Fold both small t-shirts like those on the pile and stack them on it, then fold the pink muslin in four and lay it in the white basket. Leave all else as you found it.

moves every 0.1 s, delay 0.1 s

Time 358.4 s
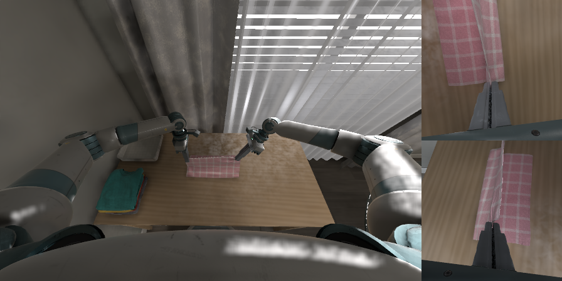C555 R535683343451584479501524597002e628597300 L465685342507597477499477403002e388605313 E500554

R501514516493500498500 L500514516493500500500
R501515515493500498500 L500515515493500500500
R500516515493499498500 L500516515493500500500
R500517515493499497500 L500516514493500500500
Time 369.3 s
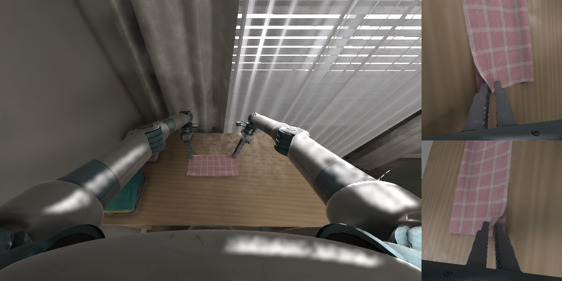C555 R536706360457575449501557582012e573610322 L466708358507582444499444417012e440609324 E500554

R499497497501500500500 L500497497
R500496499503500500500 L500497499502500500500
R501495502505500499500 L499496501505500500500
R501493506508500499500 L498494504508500500500
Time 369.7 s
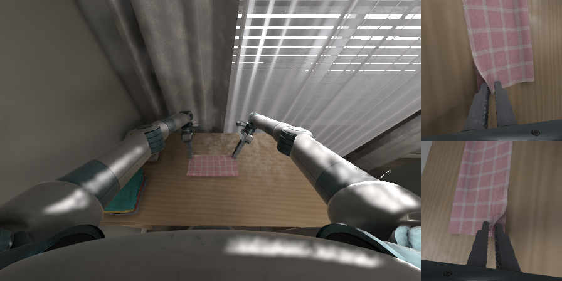C555 R536706360457576450501555583012e576610321 L466707359506583445500445417012e440609324 E500554

R500490508510499499500 L498491507510500500500
R500488509512499499500 L498488509511500500500
R502487509512499498506e530485499 L499487510511500499506
R502485508512499497500 L500485510511500499500
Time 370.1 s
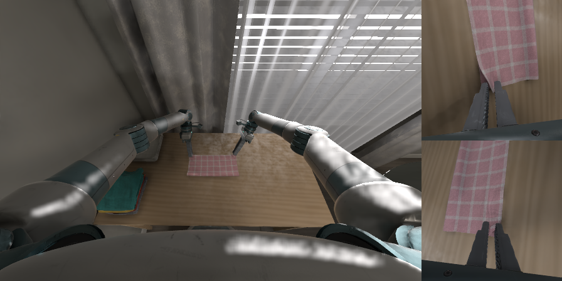C555 R537703363460582459501545589012e588608320 L466705362506589455499455411014e425609324 E500554

R502484507511498496500 L500485509511500499500
R501485506509498496500 L499486507510500500500
R501487503507499497500 L500488505508499500500
R504488500505502496500 L501488503506497501500
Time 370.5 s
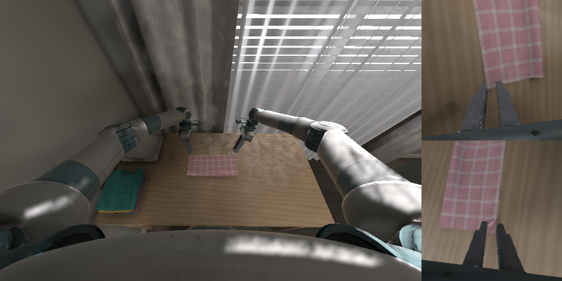C555 R537699366464588469501533594018e598601319 L466700365506594467499467406018e414606323 E500554

R508488497504506495506 L504488502505495502506
R513486492504510493500 L509485501505491504500
R515482488504514492506 L515482501506488505506
R517481484505516490500 L521481501508486506500
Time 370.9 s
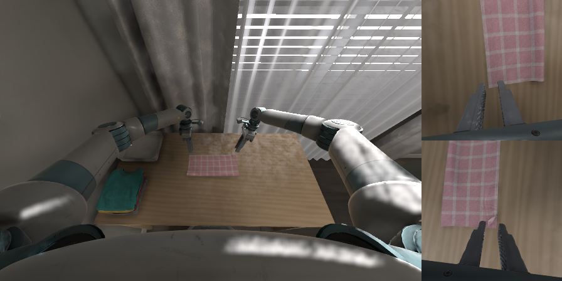C555 R541694365469592477510528596030e605597318 L468696366505596474507473404030e410605323 E500554

R517483480505517490500 L524483500508485507500
R514488479504518490500 L526487500508484507500
R512492478504518491500e520486492 L527491500507483506500
R509496479502519493500e516491492 L526494500506482504500
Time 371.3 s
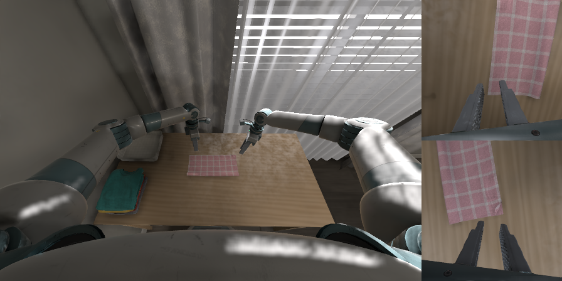C555 R546689359476596488533519592030e617591313 L476691367501599484527484405030e410603325 E500554

R507498479501519494500 L525496499505481503500
R506499477500519495500 L526497498504480502500
R505499475500519495500 L527497497504480501500
R505499474501520495500 L529497497504479501500
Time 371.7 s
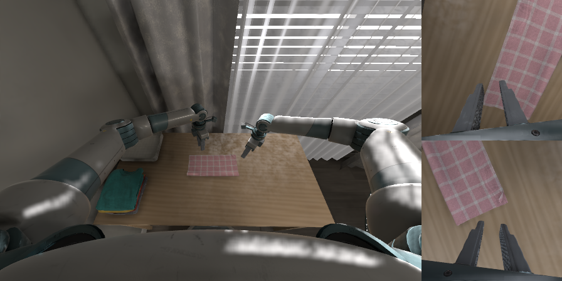C555 R549689352482598495554514583030e623588310 L485689367500599490549491413030e416604326 E500554

R505499474501520495500 L530498497504479501500
R504499474501520496500 L532498496504479501500
R505499475500519496500 L532499496504479501500
R503499477500519496500 L532498497504479501500
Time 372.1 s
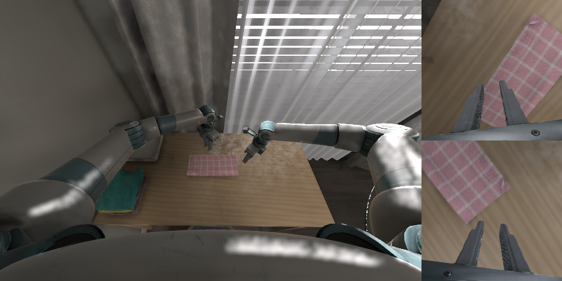C555 R551689343487599500573510567030e628589305 L496689366501600494569495428030e422606326 E500554

R503499480500519495500 L532498497504479501500
R501500482500520496500 L533499497504480502500
R499500485500520497500 L535500495503480502500
R495503487500520498500e496508499 L537503495501479502500
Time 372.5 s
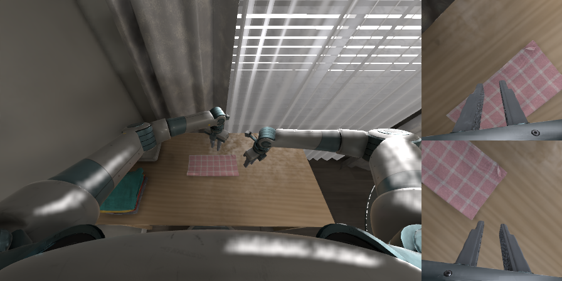C555 R552689337492600502587506548030e629591302 L508689365500600499585500447030e432608326 E500554

R491506487500519499500 L539506494500479502500
R485509488500519500500 L540509494499479502500
R481512489499519500500 L541512494499479502500
R477515491499520500500 L541514494500479503500
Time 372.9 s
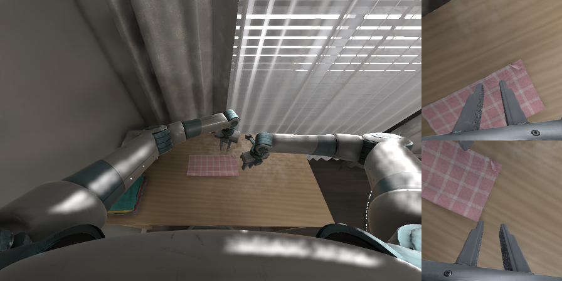C555 R547692332494600504597505523030e627597302 L523692363497600498596502474030e452610323 E500554

R474517494500519500500 L541516493500480503500
R475515495500517500500 L535515494500483502500
R480512496500513500500 L527512495500486501500
R487507498 L516506497
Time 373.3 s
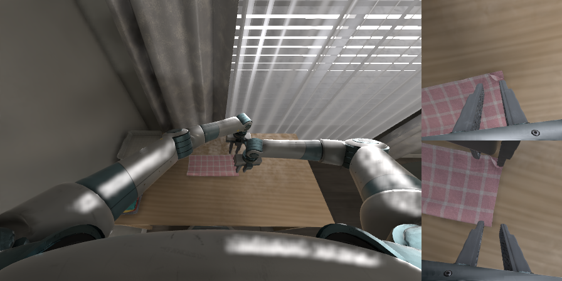C555 R539698331495600504600505502030e619605303 L536698362495600496600505495030e470609319 E500554

R493503499
R497500499500501500500 L501499499501499500500
L499499499
R499499499
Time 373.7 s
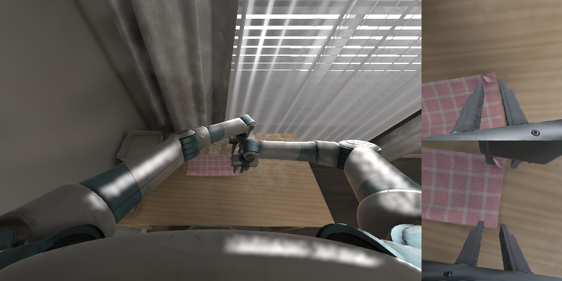C555 R538699330495600504600505500030e618606303 L538699361495600496600505499030e473609318 E500554

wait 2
R499499500
hold
R499500500 L499498499
hold
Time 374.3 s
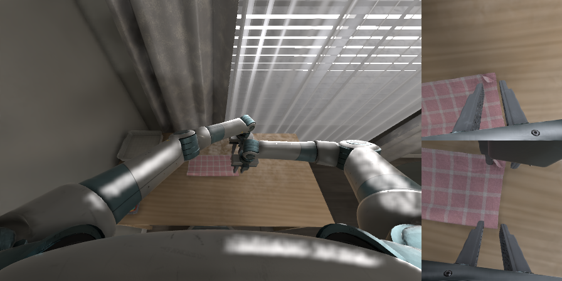C555 R538699331495600504600505499030e618606303 L538699361494600496600505499030e473609318 E500554

hold
R499499499
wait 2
Le502495503
hold
